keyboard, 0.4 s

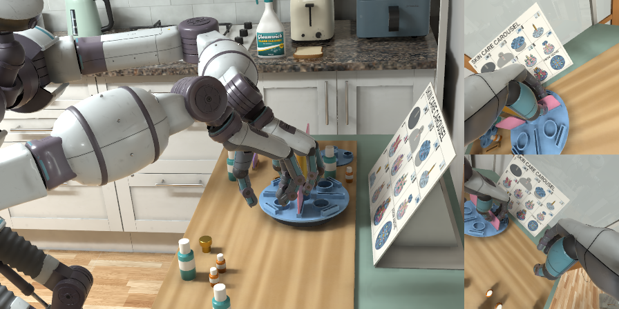R 18 608 1095, -1 100 0, 99 1 14, 38, tips 21 29 153, 34 87 155, 9 87 155. L 98 713 1323, 7 100 0, -98 7 17, 11, tips 22 -42 153, 34 -73 155, 9 -74 154. Base. Camera 821, -4 42 90, 100 8 0

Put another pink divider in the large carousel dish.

L> r19 z4 index -1 0 0
